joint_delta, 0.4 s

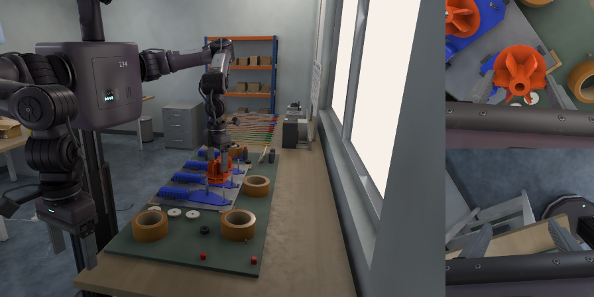R joints 116 73 -124 99 -79 5 24, 440 -424 179, 0 0 -100, -100 0 0, 84. L joints 104 38 -115 112 -71 3 44, 430 147 156, 1 0 -100, 88 -47 1, 73. Torso joints 801. Base. Camera 920 -697 551, -46 83 -32, 88 48 -1

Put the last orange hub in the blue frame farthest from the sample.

R501499500499499501500500 L481518490580510453556488 T499 B500500500
